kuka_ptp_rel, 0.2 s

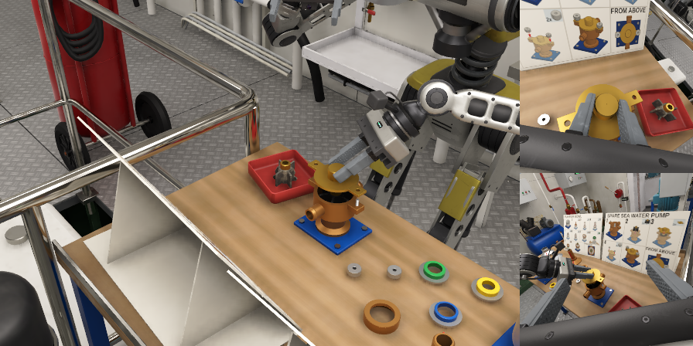R joints 40 36 -15 142 -128 78 24, 423 -97 339, 73 61 -29, 64 -77 -1, 110. L joints 62 52 -68 114 -132 52 33, 535 131 149, 66 -40 -64, -52 -85 -1, 32. Torso joints 391. Base. Camera 1190 721 777, -50 -63 -59, -78 63 -1

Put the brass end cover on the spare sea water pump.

R: PTP_REL {A1 -0.38, A2 0.10, A3 0.09, A4 0.19, A5 -0.10, A6 -0.19, A7 -0.06}
L: PTP_REL {A1 -0.51, A2 0.23, A3 -1.66, A4 0.67, A5 -2.76, A6 -1.02, A7 2.90}
L: GRIP(0.0)
SET_torso({t1 1.3})
